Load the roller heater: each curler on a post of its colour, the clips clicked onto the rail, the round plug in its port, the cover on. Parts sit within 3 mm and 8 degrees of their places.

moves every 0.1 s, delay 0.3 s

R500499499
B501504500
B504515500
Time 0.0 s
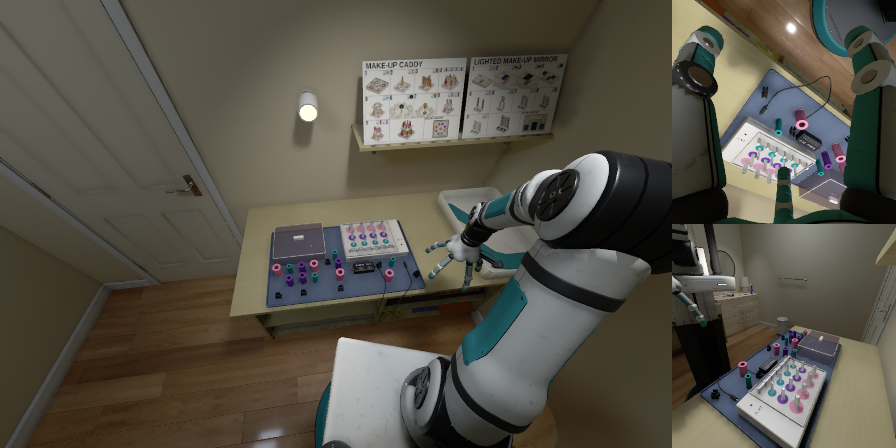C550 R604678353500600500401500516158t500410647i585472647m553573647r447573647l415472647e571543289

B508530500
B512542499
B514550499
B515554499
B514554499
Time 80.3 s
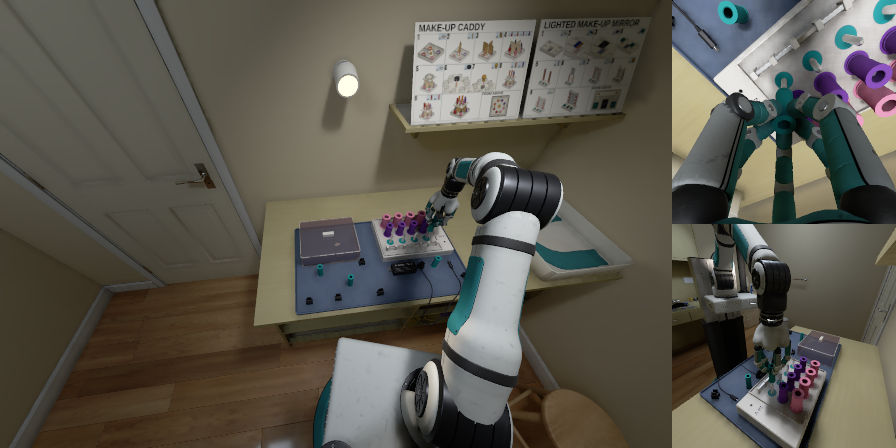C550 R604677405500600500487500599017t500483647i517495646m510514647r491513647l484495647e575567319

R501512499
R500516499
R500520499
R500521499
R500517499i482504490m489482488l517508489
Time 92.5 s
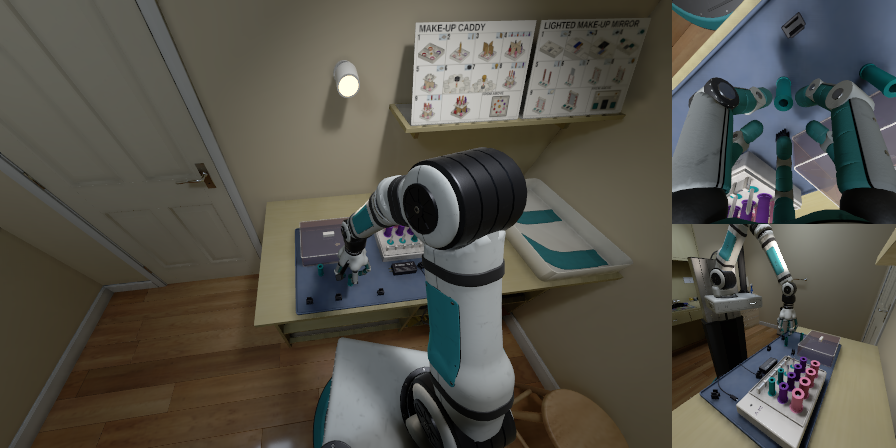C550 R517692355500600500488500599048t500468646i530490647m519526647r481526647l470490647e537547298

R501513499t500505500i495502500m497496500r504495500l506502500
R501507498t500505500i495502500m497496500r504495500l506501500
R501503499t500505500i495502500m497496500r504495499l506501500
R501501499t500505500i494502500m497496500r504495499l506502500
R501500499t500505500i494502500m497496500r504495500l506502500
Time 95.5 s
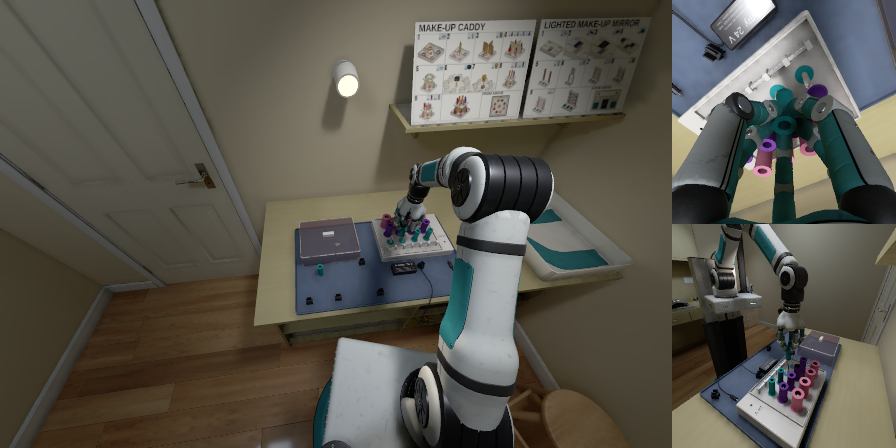C550 R573677399500600500488500599017t500483646i516495647m510514646r491513647l485495647e561558314

hold
R501502499
R501506499499500499500
R501510499
R500512499
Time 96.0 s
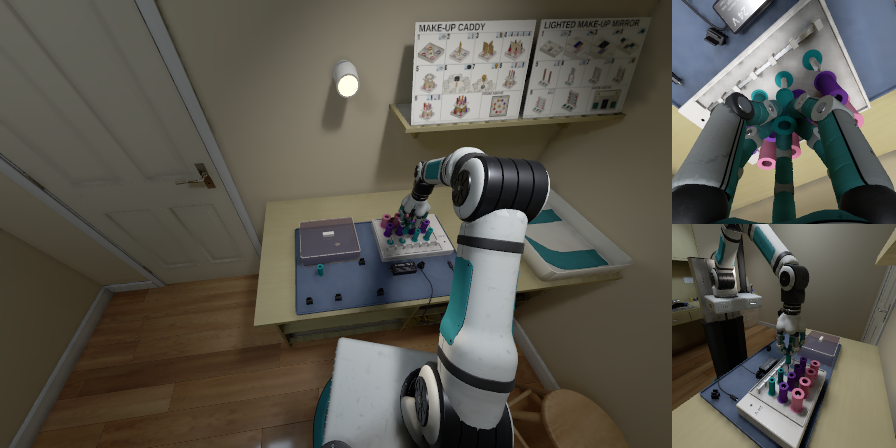C550 R577677402500600500488500599017t500483646i516495647m510514646r491513647l485495647e563560316

R501517499
R501521499
R501520499i479505488m490486490l521505487
R501516499
R500510499
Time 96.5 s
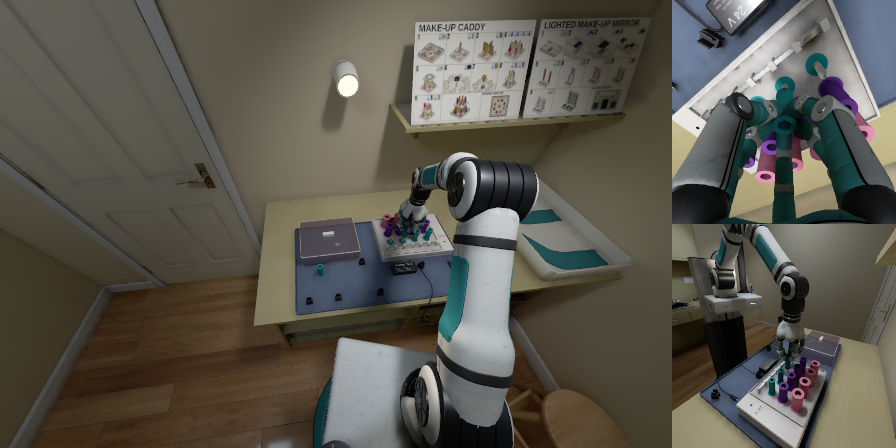C550 R577685402501600499488501599017t500483646i516495647m510514646r491513647l485495647e563563319

R500505498
R501502499
R501500499
hold
hold
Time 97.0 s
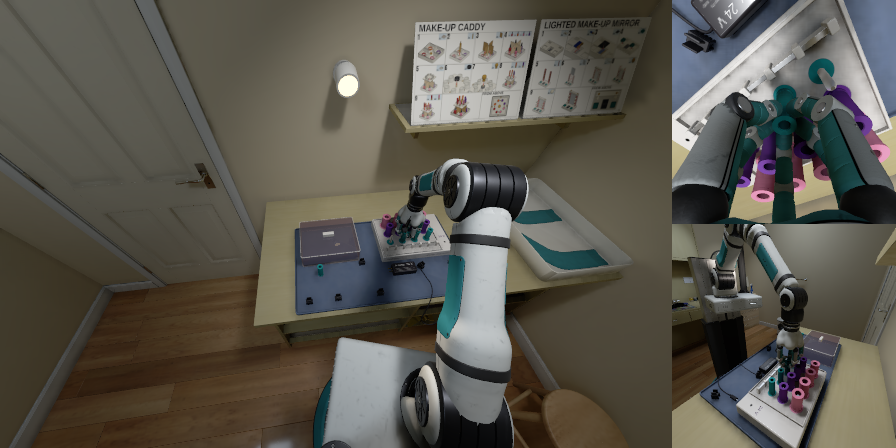C550 R577692402501600499488501599017t500483646i516495647m510514646r491513647l485495647e564567322

Rt500507497i489503494m495493496r506492495l511503494
R501500499t500501500i499500500m500499500r500499500l501500500
Rt500499500i501500500m500501500r500501500l499500500
Rm500501500r500501500
Rt500499499i500500499m500501499r500500499l500500499
R500498499t500499499i501499499m501501499r499500499l499499499
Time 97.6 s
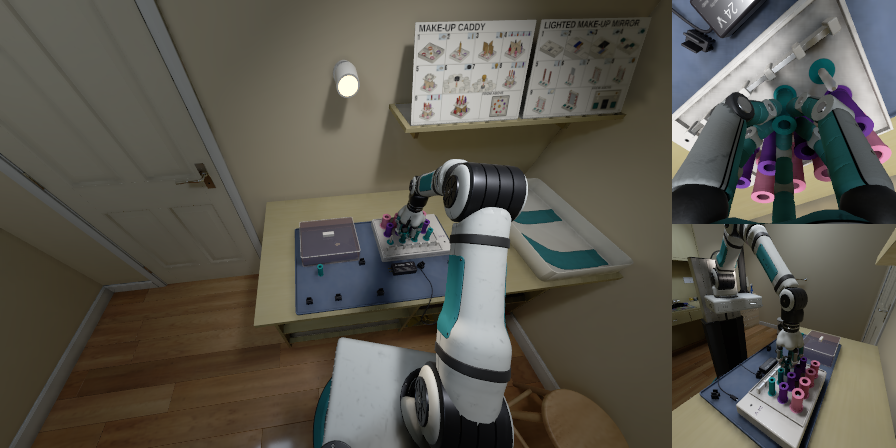C550 R577692402501600499488501599019t500482647i517494648m511515647r490514647l484494648e564567322

R500493499t500495499i505498499m503504499r497504499l495498499
R500487498t500491500i509497499m505507500r494508499l489496499
R495479496t500489501i511497500m507509501r493510500l488496500
R488474494t500491501i509497500m506508501r494509501l490497500
R474478489
R461485484
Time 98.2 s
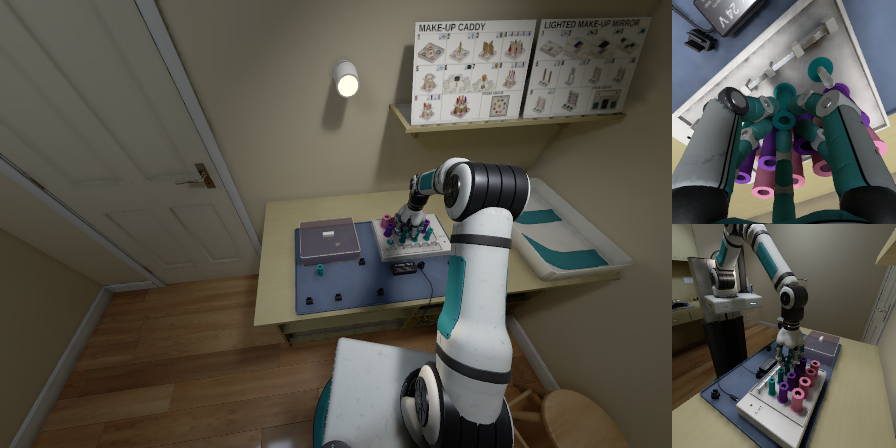C550 R577689402501600499488501599029t500477646i522493647m513518646r487517646l479493647e563566321

R454492481r499501500
R454496480
R454499480500500501500
R454499480
R453499480
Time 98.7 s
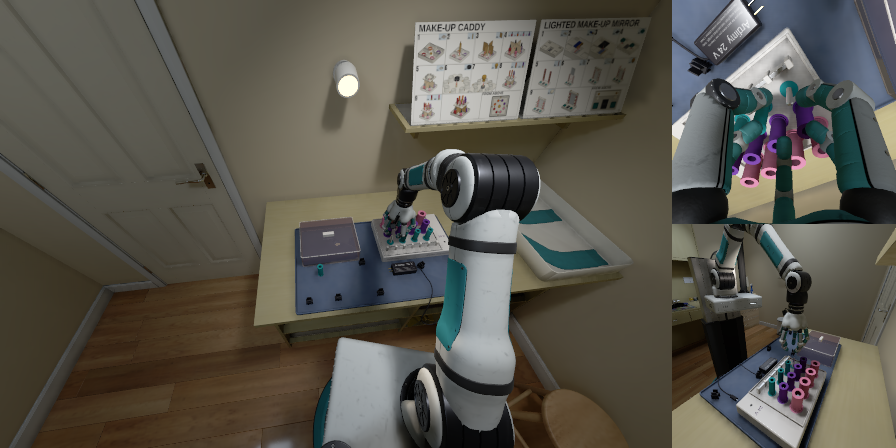C550 R560680395501600500488501599048t500468647i531490647m519526647r481526647l470490647e556557313

R453499480
R454499481
R454499481
R454499480
R454499480
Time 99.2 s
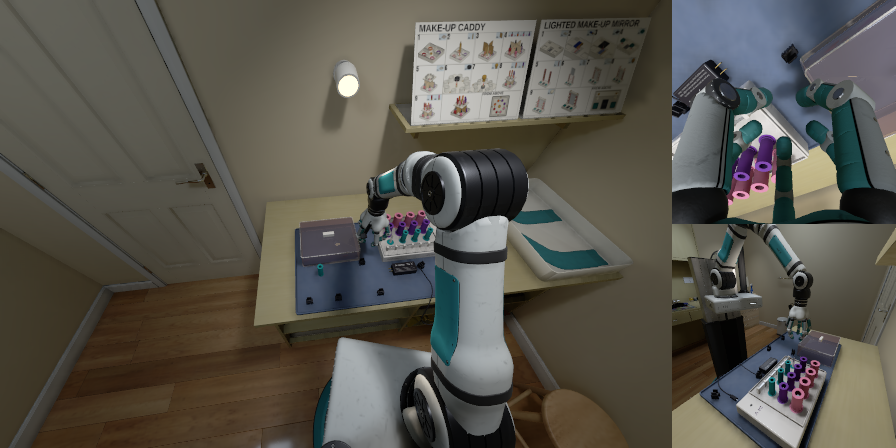C550 R534680385501600500488500599048t500468647i531490647m519526647r481526647l470490647e545552307

R454500480
R454502480
R454506481
R457511482
R466517485
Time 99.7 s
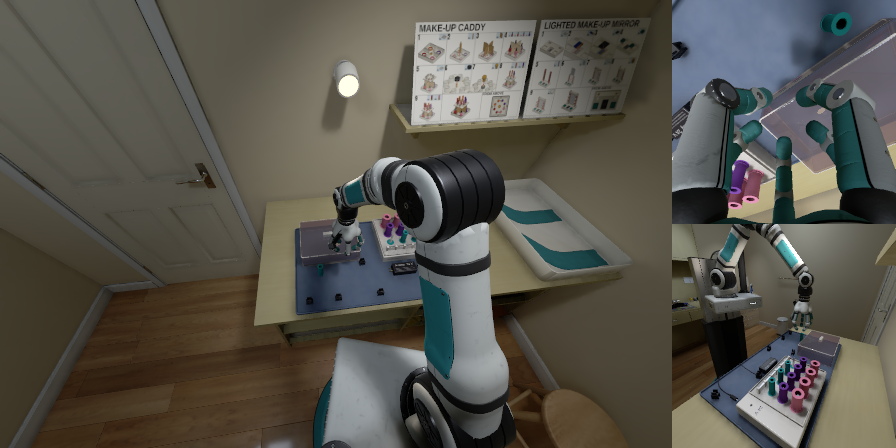C550 R508680375501600500488500599048t500468647i531490647m519526647r481526647l469490647e535550302

R477521489501499501500
R488520494
R496515497
R499507499
hold
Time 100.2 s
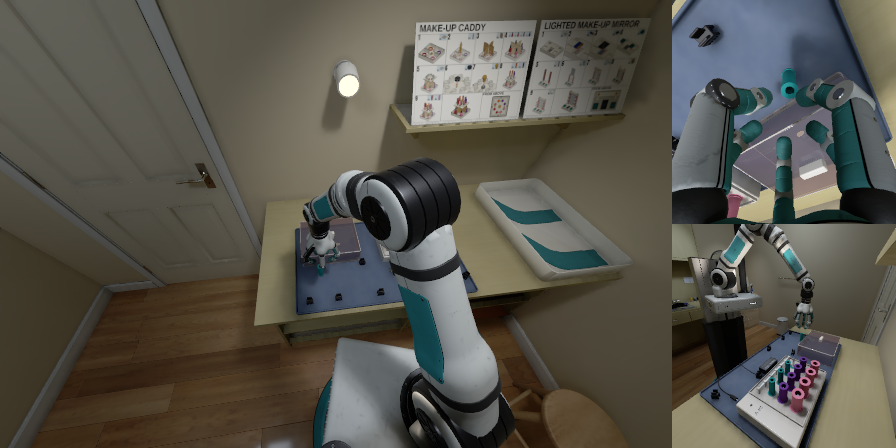C550 R488688366501600500487500599048t500468647i531490647m519526647r481526647l470490647e525554303

R501498499
hold
hold
hold
hold
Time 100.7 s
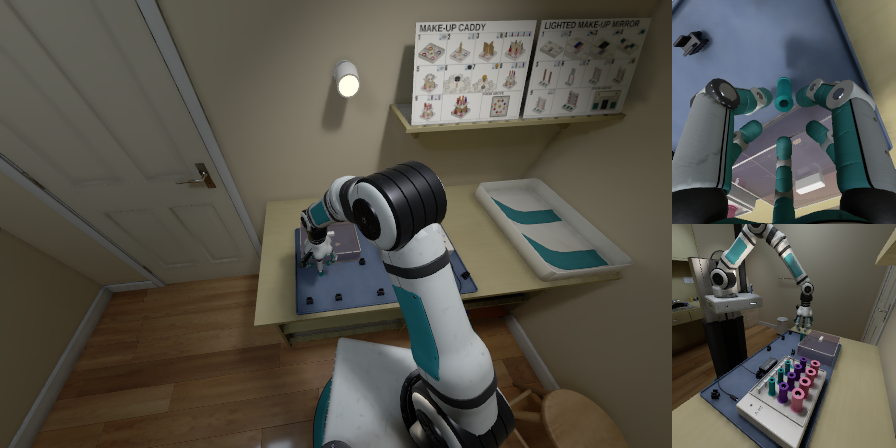C550 R486692366500600500487500599048t500468647i531490647m519526647r481526647l470490647e523556304

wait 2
R501508499t500504500i497501500m498497500r502497500l504501500
R501517499t500506500i495502500m497496500r503495500l505502500
R501520499m497496500l505502500
R501518499t500506500i495502500m497496500r503495500l505502500
R501513498500501500500t500506500i495501500m497496500r504495500l505502500
R501507498t500506500i495501500m497496500l505502500
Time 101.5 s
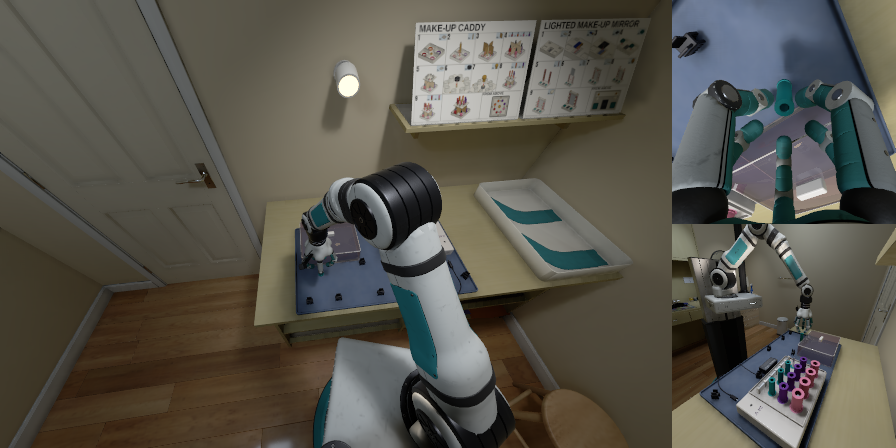C550 R486696366500600500487500599043t500471647i529491647m518525647r482524647l472491647e522558306

R501503499500500500500t500506500i495501500m497496500r504495500l505502500
R501501499t500506500i495502500m497495500r504495500l505502500
R501501499t500506500i495502500m497495500r504495500l506502500
Rt500506500i495502500m497495500r504495500l506502500
R501498499t500501499i494502499m496495499r501499499l506502499
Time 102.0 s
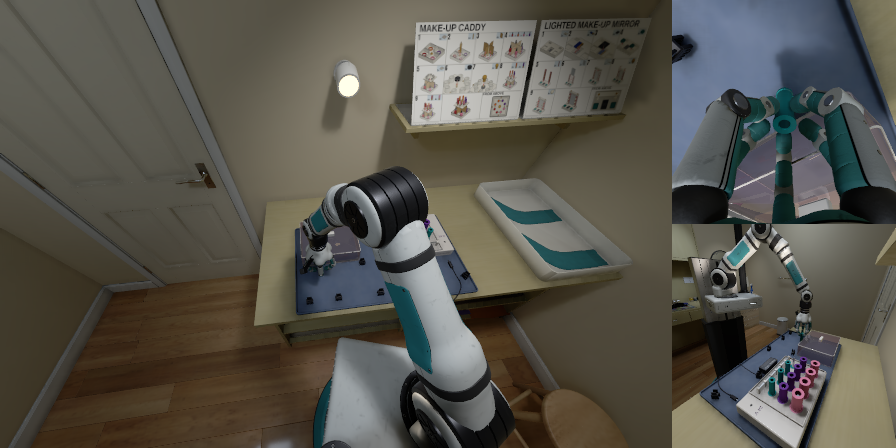C550 R486703366500600500488500599028t500480647i522493647m514519647r487518647l479493647e520562309

R501496499i499500499m499500499l506502499
R502490499t500507496i493502496m495493496r506491495l507502496
R503481500t500513494i487504492m491488492r510486491l513504492
R507471502t500516492i481506489m487483488r513482488l518506488
R514463505
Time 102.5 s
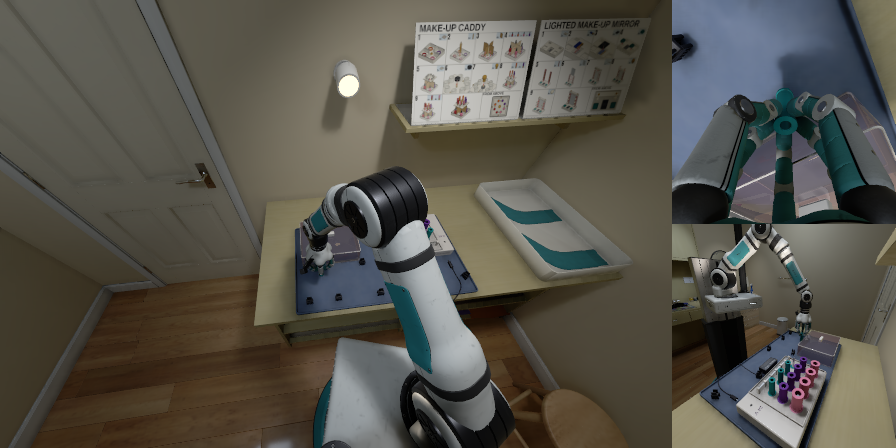C550 R486702366500600500487500599021t500483647i517494648m511516648r489515648l484495648e520562309

R525461510m488483488
R535465514l517505489
R542473517
R546480519
R549486520
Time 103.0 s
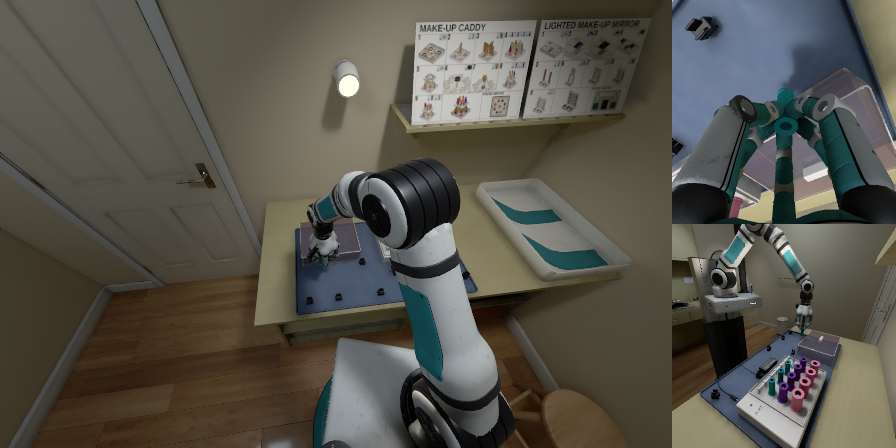C550 R491689368500600500487500599018t500485647i516495646m511515647r490514647l485496647e527553303

R550491520
R550495520
R550497521
R550499521
R550499521
